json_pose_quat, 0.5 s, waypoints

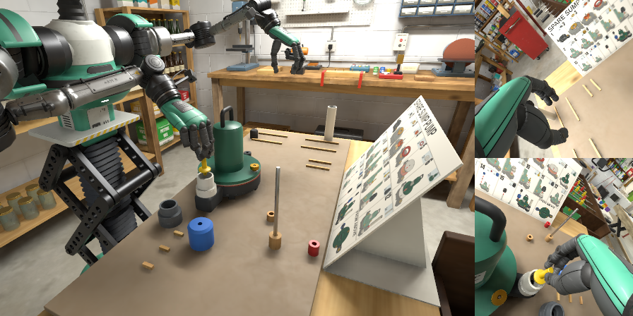R 469 -88 986, 12 1 -99, 96 -27 11, 0, tips 16 38 124, 25 56 126, 6 50 125, -10 43 56, -22 42 51. L 549 345 1125, 1 -1 -100, -100 10 -1, 49, tips 16 -15 124, 24 -79 125, 6 -79 125, -10 -40 66, -21 -39 60. Base. Camera 793 -582 1254, -38 82 -43, 91 41 -3
{"right": {"position": [0.469, -0.088, 0.986], "rotation": [0.031, 0.795, 0.604, 0.051], "gripper": 0.000, "thumb": [0.016, 0.038, 0.124], "index": [0.025, 0.056, 0.126], "middle": [0.006, 0.050, 0.125], "ring": [-0.010, 0.043, 0.056], "little": [-0.022, 0.042, 0.051]}, "left": {"position": [0.549, 0.345, 1.125], "rotation": [0.002, -0.672, 0.741, -0.005], "gripper": 0.049, "thumb": [0.016, -0.015, 0.124], "index": [0.024, -0.079, 0.125], "middle": [0.006, -0.079, 0.125], "ring": [-0.010, -0.040, 0.066], "little": [-0.021, -0.039, 0.060]}, "base": [0.000, 0.000, 0.000]}

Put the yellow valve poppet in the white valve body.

{"right": {"position": [0.469, -0.088, 0.962], "rotation": [0.031, 0.795, 0.603, 0.052], "thumb": [0.017, 0.047, 0.122], "index": [0.022, 0.048, 0.122], "middle": [0.007, 0.049, 0.125], "little": [-0.021, 0.041, 0.051]}, "left": {"thumb": [0.016, -0.014, 0.124], "index": [0.023, -0.079, 0.125], "ring": [-0.010, -0.041, 0.065]}}
